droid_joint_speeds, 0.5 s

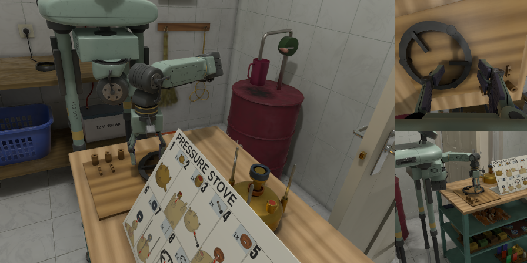R joints -74 103 70 134 67 95 -52, 546 22 76, 0 0 -100, -18 -98 0, 72. Torso joints 607. Base. Camera 1225 -196 563, -76 43 -49, 46 89 7

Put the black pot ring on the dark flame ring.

[0.00, -0.04, 0.10, 0.04, 0.09, -0.05, 0.00, 0.40, 0.000, 0.000, 0.000, 0.000]
